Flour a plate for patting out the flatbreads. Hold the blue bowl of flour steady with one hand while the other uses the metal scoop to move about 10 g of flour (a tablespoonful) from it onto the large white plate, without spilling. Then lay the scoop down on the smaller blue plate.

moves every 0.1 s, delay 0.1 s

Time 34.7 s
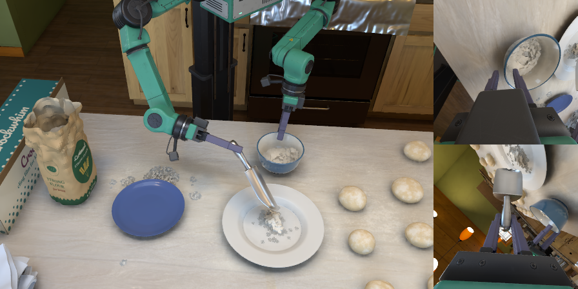C543 R516699457593524471506567574021e441637530 L549725499485597479485477404032e586650580

R485484506496496517500 L501498502
R484486506496496517500e492489512 L501495502
R484489506496496517500 L501490503
R484492506496496516500 L502483505
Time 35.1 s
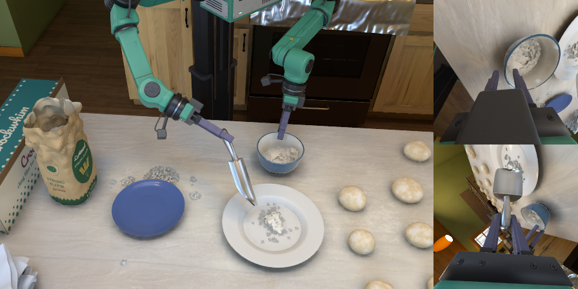C543 R509692459584547473483570570021e436629537 L549724500485597479485476404032e586649580

R484494507496496517500 L504477506
R484496506495496517500 L504472506
R484498506495496517500 L503468506
R483499506495496517500 L502466506
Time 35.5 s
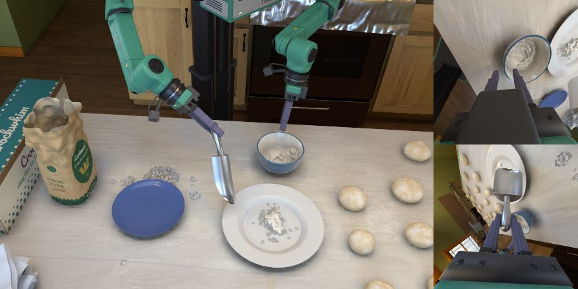C543 R502690461570566474461567564021e435622540 L550715501485596478485476404032e591645581

R483500505495496517500 L502466505e506483501
R483502505494497516500 L501473503e501485498
R483504505494497516500 L501482502
R483504505494496517500 L501491502
